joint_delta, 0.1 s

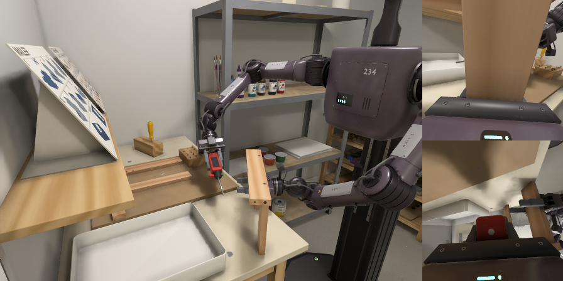R joints 89 67 -122 87 -20 45 -129, 515 -259 135, 17 79 -58, -97 24 5, 42. L joints 37 2 -118 70 71 -27 -135, 451 -166 85, 87 -49 -2, -49 -87 0, 59. Torso joints 787. Base. Camera 861 525 574, -36 -86 -36, -92 39 -1

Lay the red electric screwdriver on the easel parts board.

R351452549383657592509490 L495493500487507506502490 B500500500
